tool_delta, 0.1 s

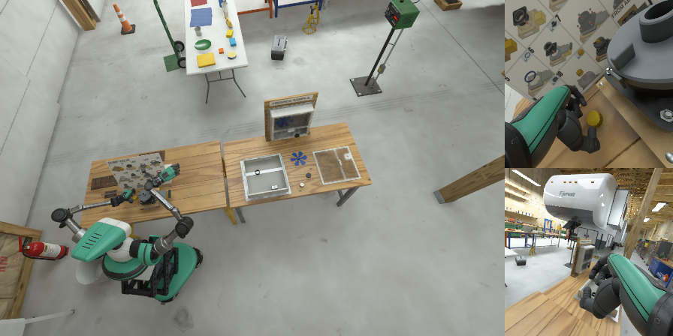R -599 1334 687, 24 73 64, 79 -53 30, 8, tips 18 31 106, 18 64 108, 6 44 74, -9 41 66, -21 39 60. L -1100 1733 624, -1 100 -2, -1 -2 -100, 29, tips 16 -17 107, 16 -78 108, 6 -44 74, -10 -40 66, -21 -39 60. Base. Camera 1757, -6 89 45, 100 7 0

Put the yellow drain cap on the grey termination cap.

R500500500t499500500i499499500m500499500r500500500l500500500 L500500514501501500501t500500500i500500500m500500500r500500500l500500500 B500500500
